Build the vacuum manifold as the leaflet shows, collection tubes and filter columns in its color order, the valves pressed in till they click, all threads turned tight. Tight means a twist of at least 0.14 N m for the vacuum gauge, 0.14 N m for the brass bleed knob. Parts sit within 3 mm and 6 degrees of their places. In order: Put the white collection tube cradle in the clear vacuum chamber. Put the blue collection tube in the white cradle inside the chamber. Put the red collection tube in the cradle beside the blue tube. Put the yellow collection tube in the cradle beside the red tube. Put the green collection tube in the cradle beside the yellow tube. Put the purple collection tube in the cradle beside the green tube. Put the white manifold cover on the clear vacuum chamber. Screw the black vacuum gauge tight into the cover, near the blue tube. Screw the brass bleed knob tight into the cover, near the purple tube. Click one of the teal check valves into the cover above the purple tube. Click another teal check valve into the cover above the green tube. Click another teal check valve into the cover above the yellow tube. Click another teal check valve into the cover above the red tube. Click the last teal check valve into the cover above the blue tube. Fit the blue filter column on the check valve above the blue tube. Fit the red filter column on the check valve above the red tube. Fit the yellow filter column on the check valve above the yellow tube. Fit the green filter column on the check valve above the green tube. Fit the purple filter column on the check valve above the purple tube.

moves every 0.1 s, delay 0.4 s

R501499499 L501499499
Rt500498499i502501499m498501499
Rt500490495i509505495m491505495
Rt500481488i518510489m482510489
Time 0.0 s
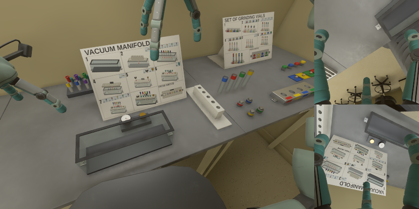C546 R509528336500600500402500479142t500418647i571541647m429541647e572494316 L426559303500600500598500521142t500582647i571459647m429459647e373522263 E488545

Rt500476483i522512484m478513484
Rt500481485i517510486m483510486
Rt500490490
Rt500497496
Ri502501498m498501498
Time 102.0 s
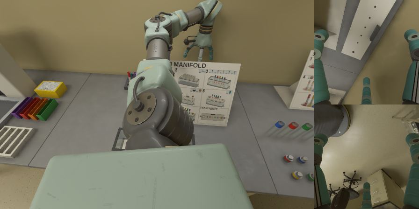C549 R589535129501600500521500402142t500416645i573542646m428542646e535509097 L560603420499600500425500566142t500582646i571459646m429459646e505547376 E586549

hold
hold
hold
hold
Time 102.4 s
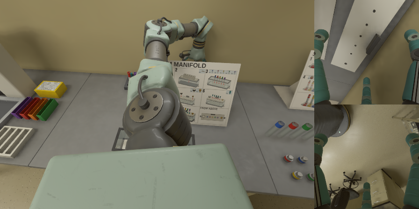C549 R589535129500600500521500402142t500416645i573542646m428542646e535509096 L557619422500600500422500563142t500582646i571459646m429459646e504549376 E586549

hold
hold
hold
L499498497
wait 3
L499506499
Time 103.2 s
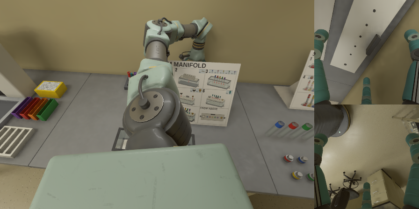C549 R589535129500600500521500402142t500416645i573542646m428542646e535509097 L557620422500600500423500563142t500582646i571459646m429459646e504550376 E586549

L499514500
L499522500500499500500
L499525500
L499524500499499500500
L498520500
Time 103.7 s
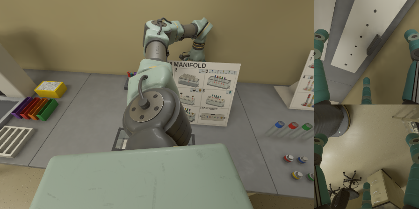C549 R589535129500600500521500402142t500416645i573542646m428542646e535509097 L557620421500600500423500563142t500582646i571459646m429459646e504550376 E586549

L499512500
hold
hold
hold
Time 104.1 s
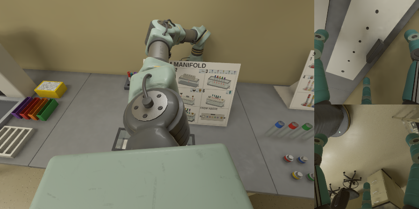C549 R589535129500600500521500402142t500416645i573542646m428542646e535509097 L557629422500600500422500562142t500582646i571459646m429459646e507550376 E586549

L499505499
L499512499
L499515499
L499513499501501500500
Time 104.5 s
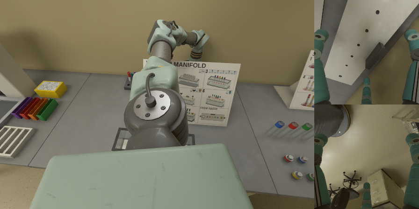C549 R589535129500600500521500402142t500416645i573542645m428542646e535509097 L557633422500600499422500562142t500582646i571459646m429459646e509550376 E586549

L499512499
L498511499
L499507499
hold
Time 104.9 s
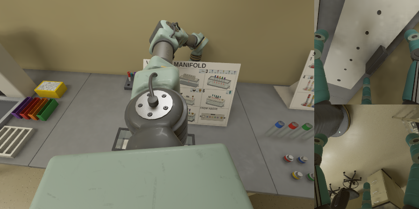C549 R589535129500600500521500402142t500416645i573542646m428542646e535509097 L557637422500600499422500562142t500582646i571459646m429459646e511551376 E586549

L499499499
Lt500495500i495503500m505503500
Lt500494500
Li495503500m505503500
